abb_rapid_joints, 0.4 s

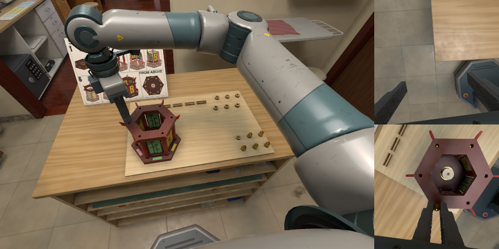R joints 93 6 -83 98 -86 97 -15, 522 86 188, 0 -1 -100, -95 -30 0, 15. L joints -10 113 14 127 110 -79 40, 409 443 228, 0 0 -100, 0 -100 0, 128. Torso joints 660. Base. Head -14 50. Camera 129 -16 580, 62 -16 -77, -25 -97 0
T_ROB_R: MoveAbsJ [93.4,5.8,-82.6,97.6,-85.7,97.3,-15.2], vmax, fine, tool0;
T_ROB_R: g_MoveTo 14.6;
T_ROB_L: MoveAbsJ [-9.8,112.7,14.3,127.2,110.1,-79.5,40.2], vmax, fine, tool0;
T_ROB_L: g_MoveTo 128.0;
Set_torso [659.6];
Set_base [0.0,0.0,0.0];
Set_head [-14.3,50.3];

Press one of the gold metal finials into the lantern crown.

T_ROB_R: MoveAbsJ [93.3,5.9,-82.8,97.8,-85.9,97.3,-15.0], vmax, fine, tool0;
T_ROB_R: g_MoveTo 0.0;
T_ROB_L: MoveAbsJ [-9.7,112.7,14.2,127.1,110.1,-79.5,40.1], vmax, fine, tool0;
Set_base [0.0,0.1,0.0];
